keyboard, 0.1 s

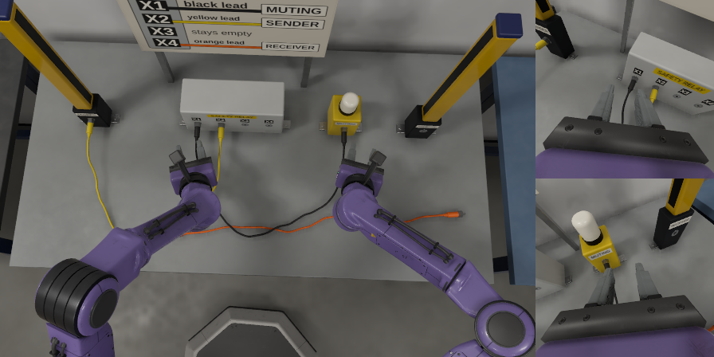R 230 1096 331, 22 61 76, 96 0 -28, 38. L -176 1094 338, -20 58 79, 97 -1 25, 38. Base. Camera 1217, 1 97 24, 100 -1 0

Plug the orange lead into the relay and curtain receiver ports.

R> d11 r1 s8 i1 e3 z22 L> a1 r1 s9 q4 z22
